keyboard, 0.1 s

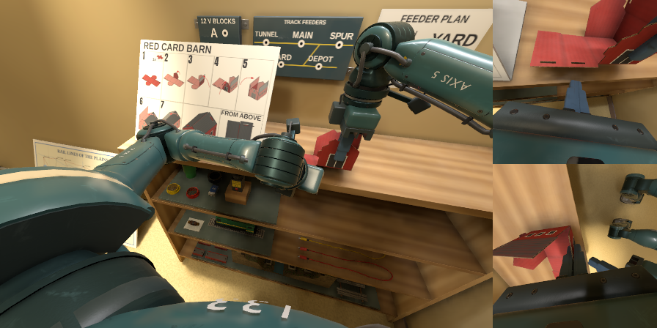R 212 251 339, 0 100 0, -27 0 -96, 1. L 125 314 326, 38 71 59, 86 -4 -51, 0. Base. Camera 331, 0 64 77, 100 0 0

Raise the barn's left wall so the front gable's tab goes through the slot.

R> x1
